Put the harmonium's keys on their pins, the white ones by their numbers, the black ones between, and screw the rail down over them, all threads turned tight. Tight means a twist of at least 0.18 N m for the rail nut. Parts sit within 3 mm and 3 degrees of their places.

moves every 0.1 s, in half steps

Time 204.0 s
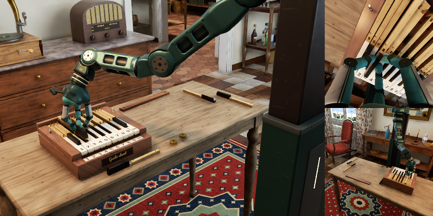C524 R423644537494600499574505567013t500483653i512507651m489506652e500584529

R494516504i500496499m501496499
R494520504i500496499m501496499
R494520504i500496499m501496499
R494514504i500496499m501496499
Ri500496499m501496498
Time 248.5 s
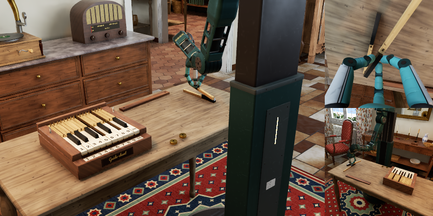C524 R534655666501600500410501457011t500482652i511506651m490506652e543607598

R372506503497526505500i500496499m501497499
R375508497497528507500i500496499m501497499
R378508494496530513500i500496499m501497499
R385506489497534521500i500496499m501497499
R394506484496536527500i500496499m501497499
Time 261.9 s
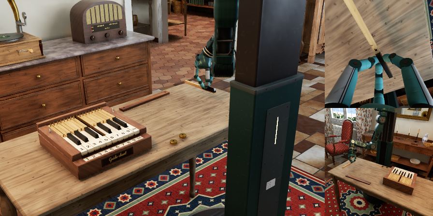C524 R549655662500600500594500465010t500491652i516509653m489506650e558610591

R487500500500488500500
R471500499500474500500
R454500498500460500500
R442502496500452500500
R428504496500444500500t500503499i493495496
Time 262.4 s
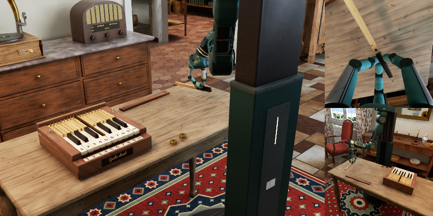C524 R540654662501600500600500491010t500491652i516509653m489506650e556609595

R420504495500440500500i493495496
R414506494502438501500i493495496
R412508493502440501500i494495497
R412508493502440501500i494495497
R412506493504440502500i493494497m501499500
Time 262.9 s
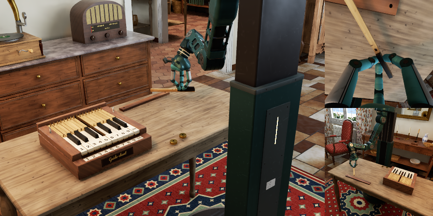C524 R520655661501600502592499539010t500491653i516509653m489506650e548605604

R410506492507442503500i492494496
R411506490509442504500t500504498i492493496m501499500
R414506489513442506500i492493496m501499499
R417506489514442509500t500503498i493494496
R420506486517440511500t500503499i493494497m500499500
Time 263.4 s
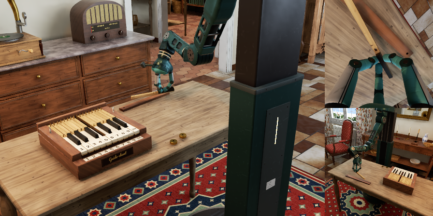C524 R494657659494599510554495584010t500491652i516509653m490506650e537601608

R426504484522440515500i493494496m500499500
R432500480525440517500i492493496m501499500
R439496479527440518500t500504498i492493496
R446492478527438518500i492493496
R451488476529438518500i492493496m501499499
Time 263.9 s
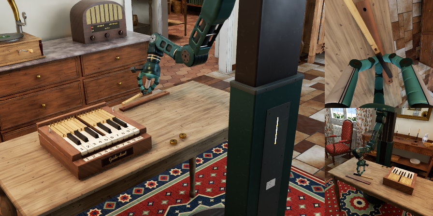C524 R478656655474594522509479597010t500491653i516509653m490506651e531601604

R455482474531438519500i492493496
R458478471531438519500i492493496
R460474467532438517500i492493496m500499500
R461472466531438515500i492493496m500499500
R458470467532438511500i492493496m500499500
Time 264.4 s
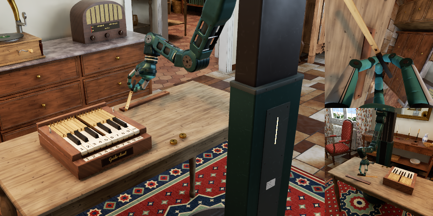C524 R464649647444579523458448575010t500491653i516509653m489506651e532605597

R457470466531438509500i492493496m501499500
R457470464529438505500i492493496m501499500
R457472464529438501500i492493496m501498500
R457476466531436495500i492493495m501499499
R456480467532436489500i492493496m501498499
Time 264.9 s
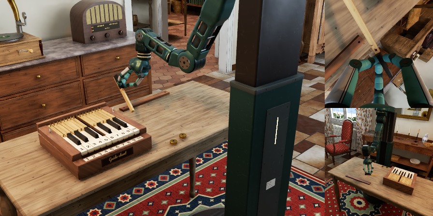C524 R452641637433574508430433524010t500491653i516509653m490506651e527604594

R458486468533438483500i492493496m500499499
R461494470534440476500i493493496m500499499
R465498467534440472500i492493496m500499500
R466498464532442466500i492493496m500498500
R470498457531444464500i492493496m501498500
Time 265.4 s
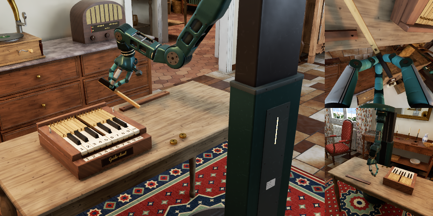C524 R443639629447585498420449469010t500491653i516509653m489506651e513598592

R473498449529446463500i492493496m501498499
R479498439526446464500i492493496m501498499
R482496431521446466500i492493496m500498499
R486494424517446468500i492493496m500498500
R489492421514446471500t500502499i494494497m499499500
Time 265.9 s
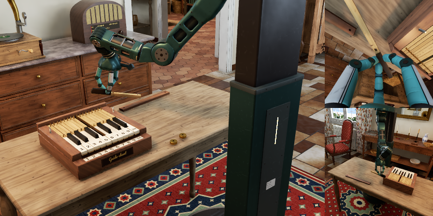C524 R438638612482598501441490420010t500491653i516509653m490506651e501592582

R493492419511444477500i494494497m499499500
R494494415507442481500t500503499i494494497m499499500
R497496414502440486500i494494497m499499500
R496498416501440489500i494494497m499499500
R497498419499438493500t500503498i494494497m500499500
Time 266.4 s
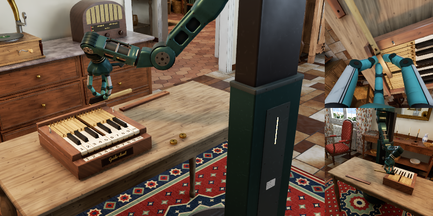C524 R436636590498600502489502401010t500491653i516509653m489506651e500593570

R496498420500436496500i494494497m500499500
R497500423499436497500i494494497m500499500
R497502423499434497500i494494497m499499500
R499504424500434496500i494494497m499499500
R498504426500434496500i494494497m499499500
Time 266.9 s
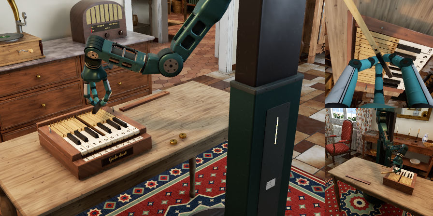C524 R435635569501600502547501412010t500491652i516509653m489506651e506597561

R496504429500434496500i494495497m500498500
R496506431501432494500i494495497m500498500
R496508434503434493500i494495497m500498500
R496510440503440493500i494494497m499498500
R497514452503450493500i494494497m499499500
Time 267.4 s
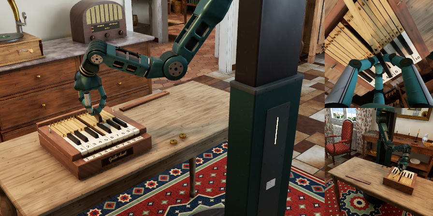C524 R434636551505600506589498454010t500491652i516509653m489506651e508597556

R497520465503462495500i494494497m499499500
R500528482502478496500i494494497m500498500
R500534496i494494497m500498500
R500526500i494494497m500498500
Ri494494497m499499500
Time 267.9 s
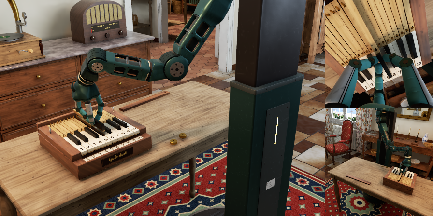C524 R434643547507599509596496471010t500491652i516509653m489506651e509598555

Ri494494497m499499500
Ri494494497m500499500
R500502500498500499500i494494497m500498500
R500504500496500500500i494494497m500498500
R501504498495500502500i494494497m500499500
R501506498i494494497m500499499
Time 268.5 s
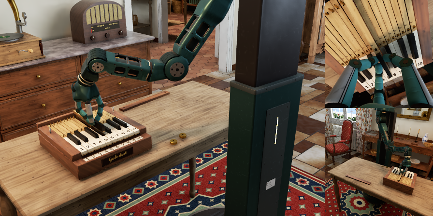C524 R434643546507600507596496471010t500491652i516509653m489506651e509598555

R500508500i494494497m500499499
R500510500i494494497m500499500
R500510500i494494497m500499500
R500512500i494494497m500499500
R500512500i494494497m500499500
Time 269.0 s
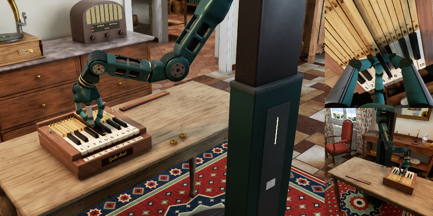C524 R434645546506600506596496471010t500491652i516509653m489506651e510598555

R500510500i494494497m500499500
Ri494494497m500499500
Ri494494497m500499500
Ri494494497m500499500
Rt500502499i495496497m500499499
Rt500501500i498499499m500499500
